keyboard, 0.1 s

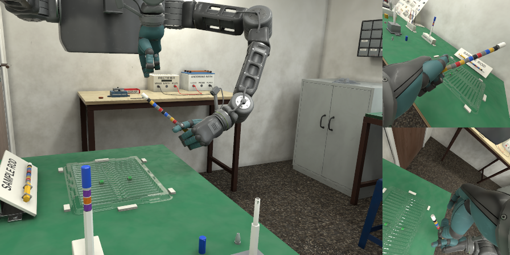R -113 73 878, 13 94 -31, -22 34 92, 16, tips 17 25 106, 17 69 108, 6 44 74, -10 40 65. L -39 257 866, -83 54 14, 16 -1 99, 0, tips 54 -100 78, 23 -47 56, 5 -45 53, -12 -43 47. Base. Camera 328, 1 23 97, 100 -3 0

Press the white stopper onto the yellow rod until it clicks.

R> s3 i4 q1 l2 x1 L> a10 r2 w5 i4 e3 j6
